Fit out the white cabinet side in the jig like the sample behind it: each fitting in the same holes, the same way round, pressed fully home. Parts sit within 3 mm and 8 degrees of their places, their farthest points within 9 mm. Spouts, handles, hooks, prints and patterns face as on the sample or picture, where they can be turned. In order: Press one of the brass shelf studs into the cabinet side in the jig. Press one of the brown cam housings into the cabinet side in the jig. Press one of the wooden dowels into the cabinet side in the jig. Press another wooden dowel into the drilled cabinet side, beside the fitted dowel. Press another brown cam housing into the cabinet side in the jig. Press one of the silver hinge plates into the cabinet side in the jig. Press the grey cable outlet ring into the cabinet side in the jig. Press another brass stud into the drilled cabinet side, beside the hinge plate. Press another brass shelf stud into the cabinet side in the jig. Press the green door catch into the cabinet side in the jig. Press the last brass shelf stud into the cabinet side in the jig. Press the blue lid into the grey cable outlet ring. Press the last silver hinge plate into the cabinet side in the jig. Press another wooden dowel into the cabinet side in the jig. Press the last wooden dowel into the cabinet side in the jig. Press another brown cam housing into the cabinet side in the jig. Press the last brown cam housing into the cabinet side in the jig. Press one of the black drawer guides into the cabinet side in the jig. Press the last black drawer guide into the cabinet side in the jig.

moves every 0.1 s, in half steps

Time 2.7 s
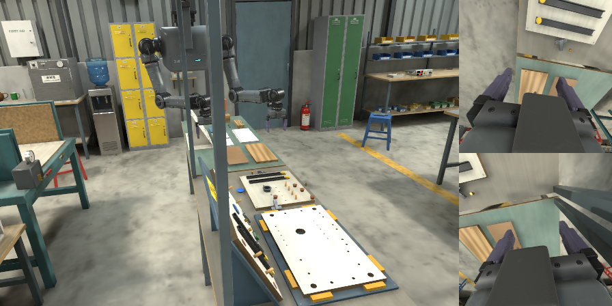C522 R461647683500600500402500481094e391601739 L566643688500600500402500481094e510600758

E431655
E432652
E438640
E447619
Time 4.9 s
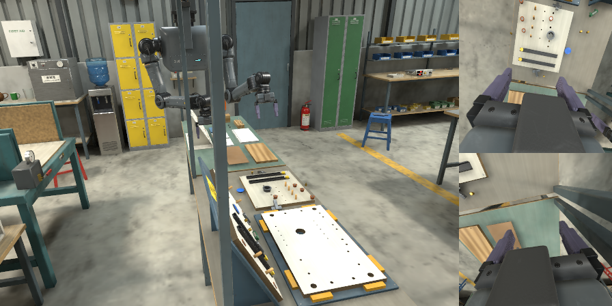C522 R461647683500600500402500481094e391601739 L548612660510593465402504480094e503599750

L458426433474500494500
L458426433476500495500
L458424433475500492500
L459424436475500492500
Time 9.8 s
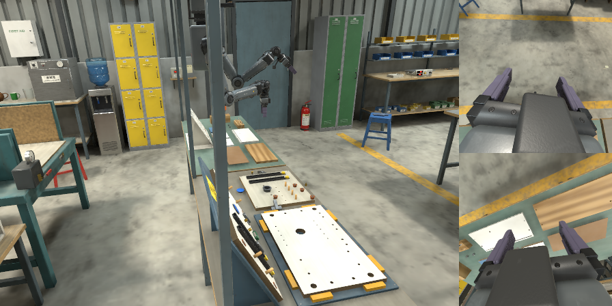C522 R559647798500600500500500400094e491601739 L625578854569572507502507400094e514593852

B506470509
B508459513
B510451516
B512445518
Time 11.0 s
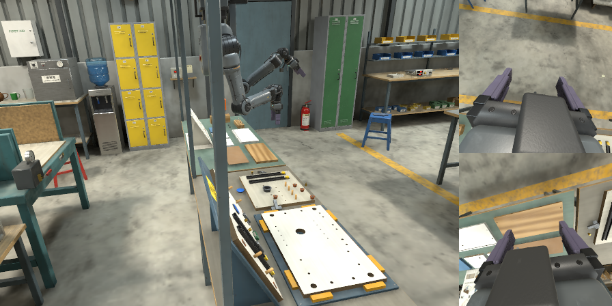C522 R574647747500600500515500401094e515601679 L630578812568572517517507402094e521593795

B502485505
hold
hold
hold
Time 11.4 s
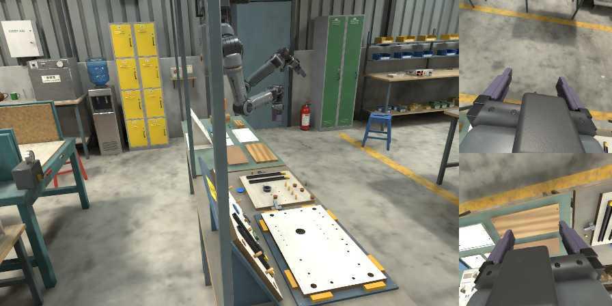C522 R575647744500600500516500401094e516601676 L630578810567572517518507402094e521593792

hold
hold
hold
E499500
E489501
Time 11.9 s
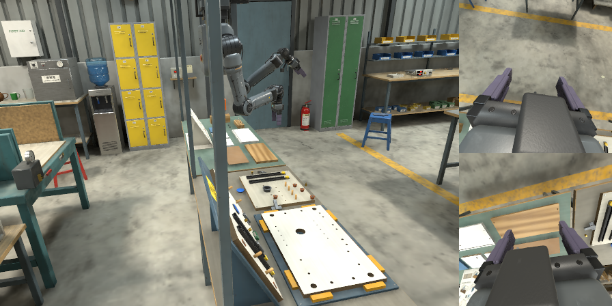C522 R575647745500600500515500401094e516601676 L630578810567572517518507402094e521593792

E466502
E436505
E404507
E377509
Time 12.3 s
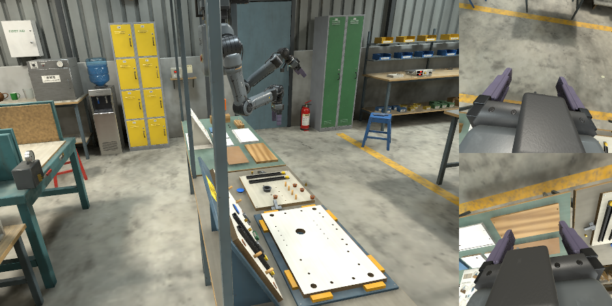C522 R575647744500600500515500401094e516601676 L630578810567572517518507402094e522593792

E358511
E348512
E348512
E358511
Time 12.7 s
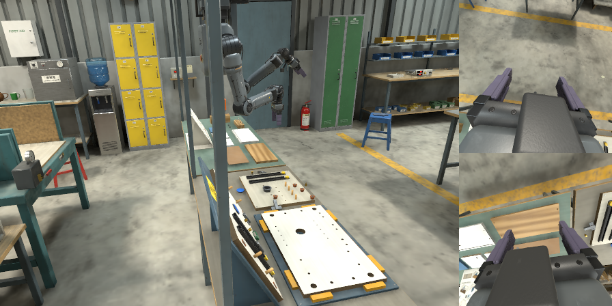C522 R575647744500600500515500401094e516601676 L630578810567572517518507402094e521593792

E377509
E405507
E438504
hold
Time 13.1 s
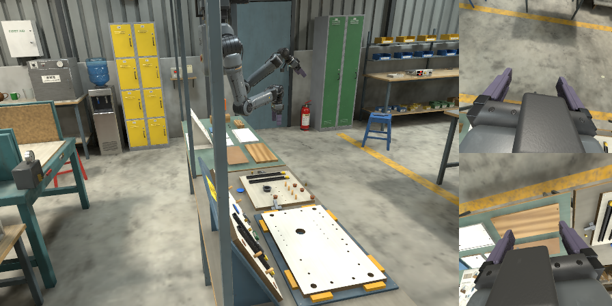C522 R575647744500600500515500401094e516601676 L630578810567572517518507402094e521593792

hold
hold
hold
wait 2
R499500497500500500460
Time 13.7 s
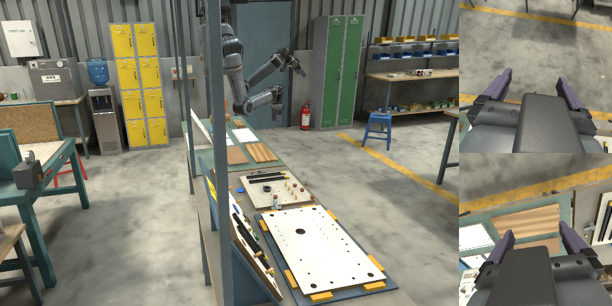C522 R575647744500600500515500401094e516601676 L630578810567572517518507402094e521593792

R490502485500498500460
R479504469501498498460
R465506446501498498500
R452510427501496498460
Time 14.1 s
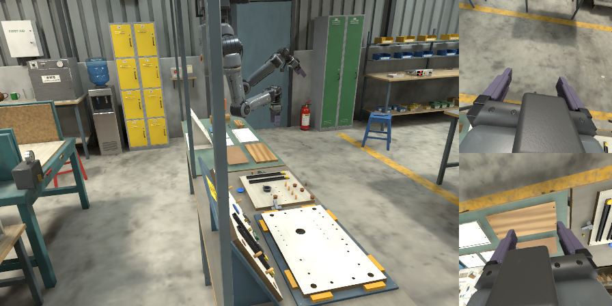C522 R570648738501600501517500401077e511603669 L630578810567572517518507402094e522593792

R447512417501494498460
R446510414500494500465
R447510417500494500500
R447510417500494500500
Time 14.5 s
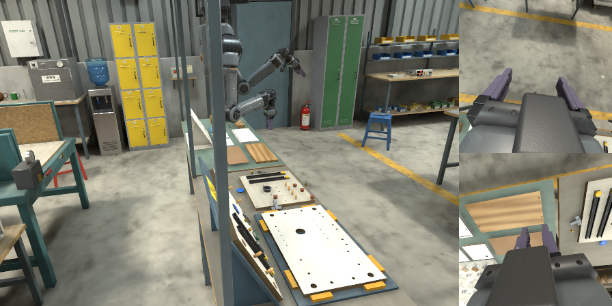C522 R558650719502600502521501402028e495604653 L630578810567572517518507402094e522593792

R446510414500494500500
R445510416500496500500
R445510416500496500500
R445510416497494501500
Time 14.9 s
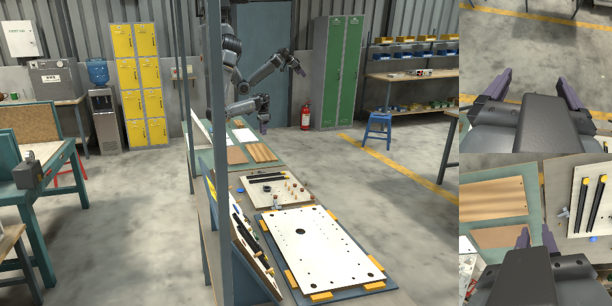C522 R546652701502600502525502403028e478599639 L630578810567572517518507402094e522593792

R445510416497494501500
R447510417499494502500
R447510417499496502500
R450510424497496501500
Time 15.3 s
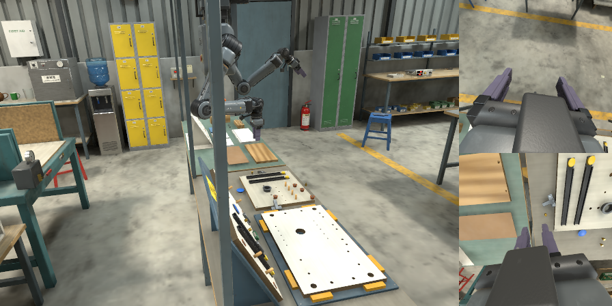C522 R534654682501600501529501404028e459589631 L630578810567572517518507402094e522593792

R461506440497496501500
R475504457
R486502480499498502500
hold
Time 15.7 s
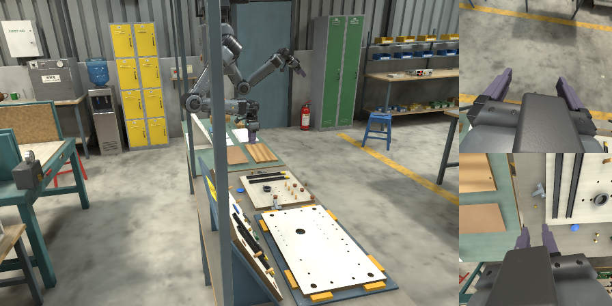C522 R528655672500600500532500405028e449582632 L630578810567572517518507402094e522593792

R503500499
hold
R500502500
R500508500e502506497 L500506500e500506500
